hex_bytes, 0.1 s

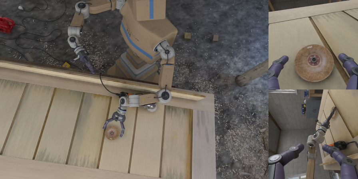R -159 1156 582, 58 16 -80, -3 98 17, 40, tips 0 -29 146, 0 28 147. L -14 1370 229, -33 57 -75, -91 0 41, 114, tips 0 66 146, 0 -65 147. Camera 2216, 9 93 37, 100 -10 0

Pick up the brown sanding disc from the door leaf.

800800800800800800AEA8008008008008008007DA80B80E800800800190800800800800800800
